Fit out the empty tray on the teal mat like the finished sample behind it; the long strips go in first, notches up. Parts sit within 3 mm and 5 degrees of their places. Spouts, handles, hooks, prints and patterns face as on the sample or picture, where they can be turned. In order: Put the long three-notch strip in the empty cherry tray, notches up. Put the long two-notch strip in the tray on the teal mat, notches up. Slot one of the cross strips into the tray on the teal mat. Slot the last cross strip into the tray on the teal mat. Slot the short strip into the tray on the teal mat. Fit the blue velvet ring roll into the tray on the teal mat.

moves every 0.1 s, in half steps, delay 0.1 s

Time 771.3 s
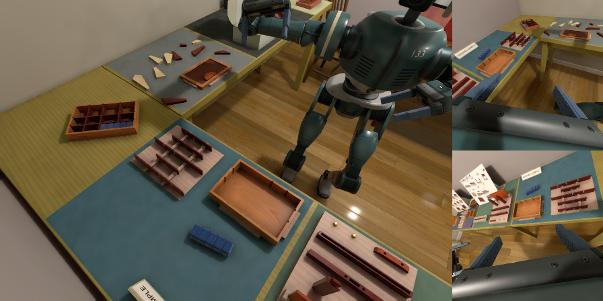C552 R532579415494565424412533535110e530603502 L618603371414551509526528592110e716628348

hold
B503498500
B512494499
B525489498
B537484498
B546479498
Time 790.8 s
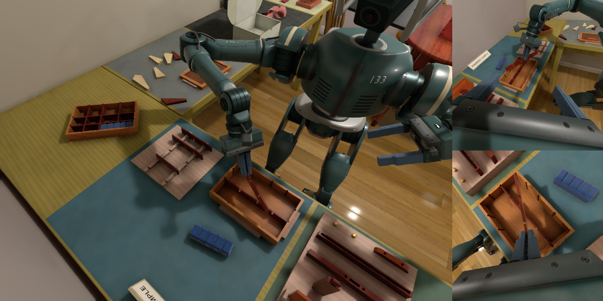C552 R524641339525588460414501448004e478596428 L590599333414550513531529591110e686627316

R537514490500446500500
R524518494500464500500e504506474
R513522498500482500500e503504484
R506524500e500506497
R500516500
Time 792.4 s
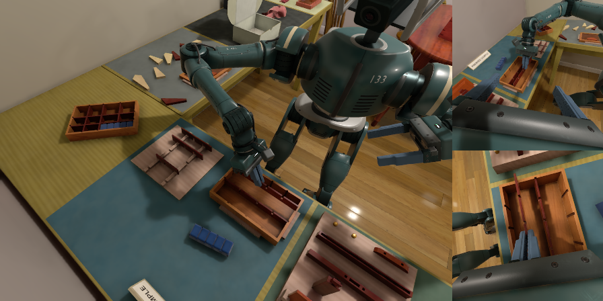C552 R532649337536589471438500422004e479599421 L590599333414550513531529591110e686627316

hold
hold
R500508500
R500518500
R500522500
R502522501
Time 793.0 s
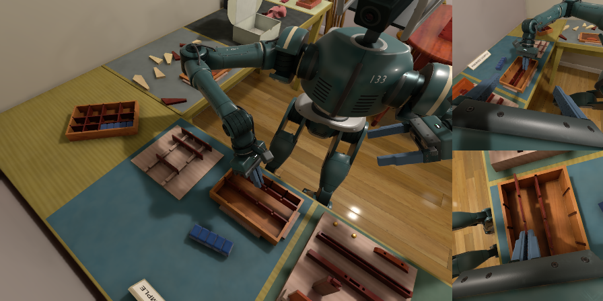C552 R532652337537588471438500422004e479600421 L590599333414550513531529591110e686627316

R502520501
R502518501
R502514501
R502512501
hold
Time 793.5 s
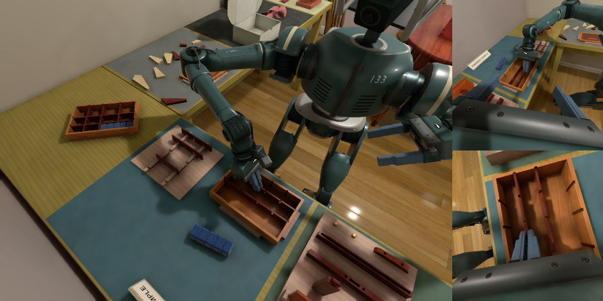C552 R532656337537588471438500422004e479602421 L590599333414550513531529591110e686627316

hold
R500504503500500500510
R500502503500500500516
hold
hold
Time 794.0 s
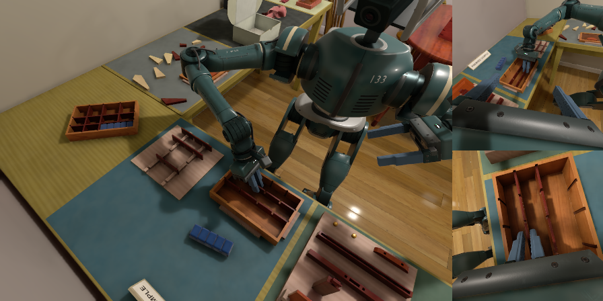C552 R532657338537588471438500422020e479602421 L590599333414550513531529591110e686627316

hold
hold
hold
hold
hold
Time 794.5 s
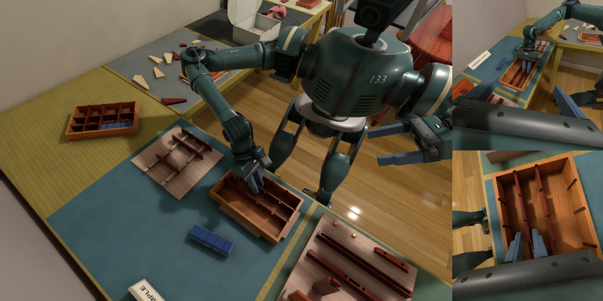C552 R532657338537588471438500422020e479602421 L590599333414550513531529591110e686627316

hold
R500486500
R498470499
R493448502500504500500
R486434507500514500500
R470448517501538498500
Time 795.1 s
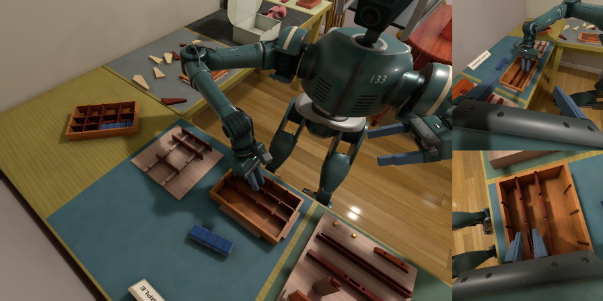C552 R531649338536588470436500423020e479598423 L590599333414550513531529591110e686627316

R454474524501564498500e493478557
R443490527500576500500
R440494530500578500500
R439496532500578500500
R437498533501578498500
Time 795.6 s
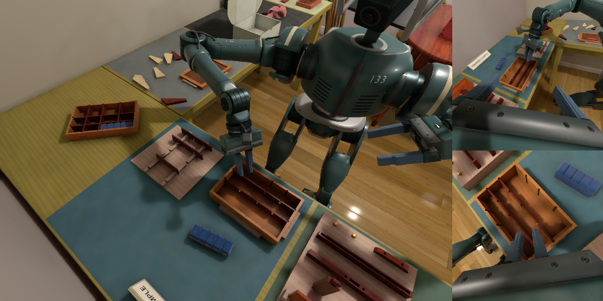C552 R518643345512588455403500474020e477596438 L590599333414550513531529591110e686627316

R438498536501580498500
R438498536500580500500
R436498538502580501500e501494514
R438500539501578498500e501492511
R438500542501580498500
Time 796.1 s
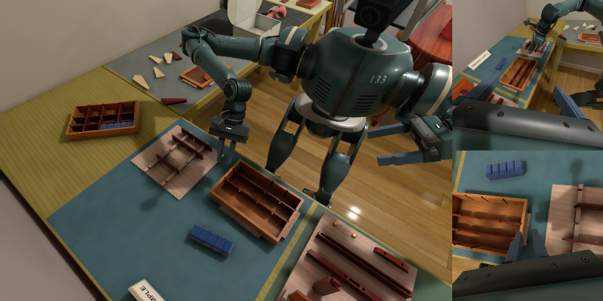C552 R501642355479588459411500545020e478595444 L590599333414550513531529591110e686627316

R440502543501580498500
R441504542502580501500
R442504543502578501500
R443504546500580500500
R443504546500580500500e500498494
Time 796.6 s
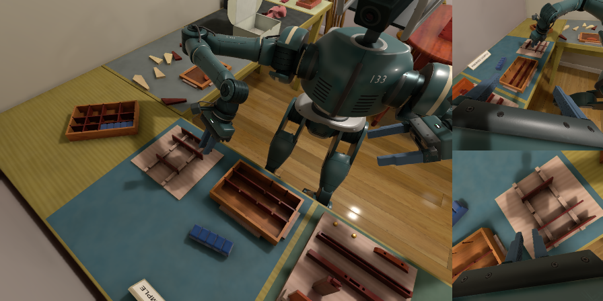C552 R485643366457589483464500593020e478596444 L590599333414550513531529591110e686627316

R446506546501580498500e500494494
R447506544501578498500
R448508545500578500500
R450510544500578500500
R460510537500566500500
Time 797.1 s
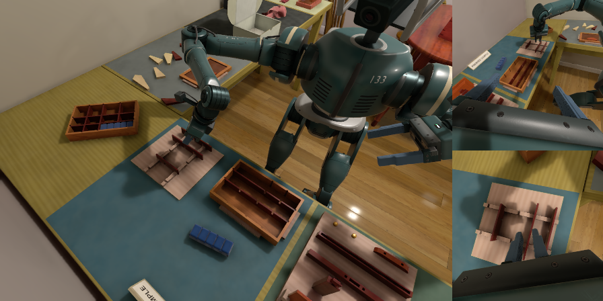C552 R471645378458589517536499593020e477596442 L590599333414550513531529591110e686627316

R474512525500550500500
R484518515500528500500
R492522506
R497516503
hold
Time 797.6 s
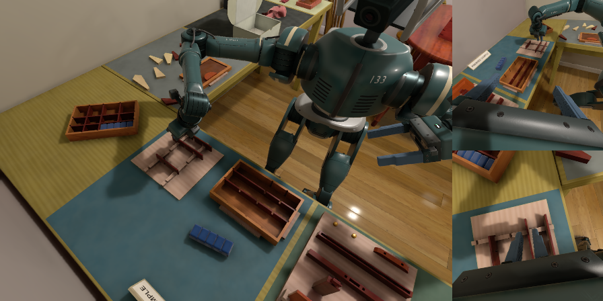C552 R465649383465589529563499578020e477598442 L590599333414550513531529591110e686627316

R500500500
hold
hold
R498506499
R498514499
R498526499
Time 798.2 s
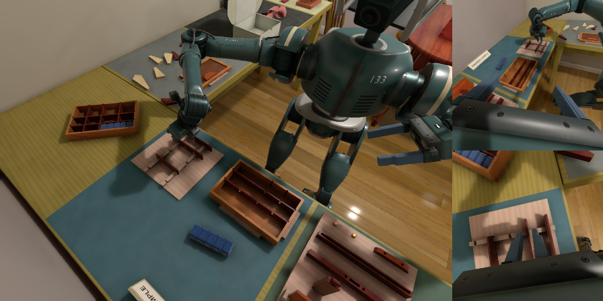C552 R465651383465589529562499578020e477598442 L590599333414550513531529591110e686627316

R498530499500500503500
R498526499
R500520497
R500512500
hold
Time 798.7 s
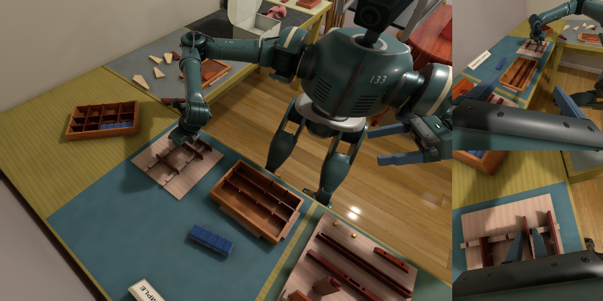C552 R465657383464589529562500578020e477600441 L590599333414550513531529591110e686627316

hold
R500498500500500500480
hold
hold
hold
hold
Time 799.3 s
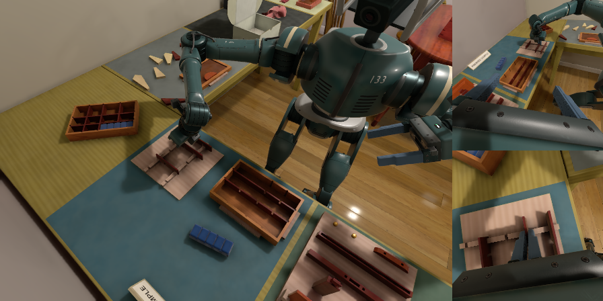C552 R465656383464589529562500578004e477600441 L590599333414550513531529591110e686627316

hold
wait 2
R498488499
R498472499e500486506
R501444496e501478498
R508426491500496500500 L500500500
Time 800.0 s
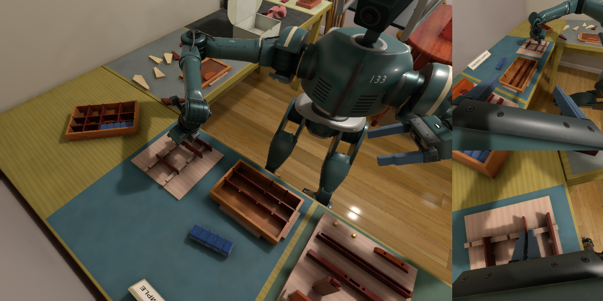C552 R465650383464589529562500578004e477597442 L590599333414550513531529591110e686627316

R533436468500480500500
R556458443500462500500
R571478426500452500500
R576492420501450498500
R579498420501450498500e509482431
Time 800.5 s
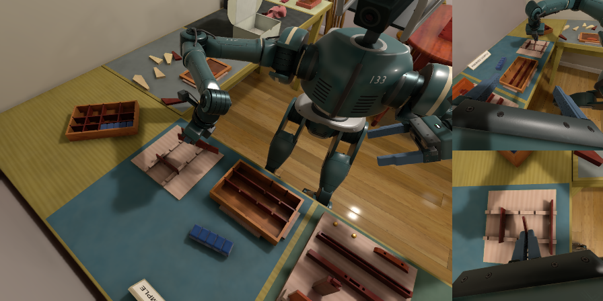C552 R479640368457589516533500594004e478593430 L590599333414550513531529591110e686627316

R579496420498450499500
R579496420498448499500
R579498420500448500500
R577500421500450500500
R580502418498450499500
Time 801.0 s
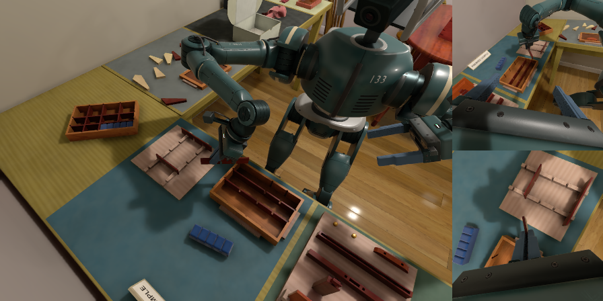C552 R500639347454589495487499599004e482590411 L590599333414550513531529591110e686627316

R580504421498450499500
R581506420500450500500e533490436
R581506420500450500500e536494436
R580504421498450499500e535500443
R580504424498450499500
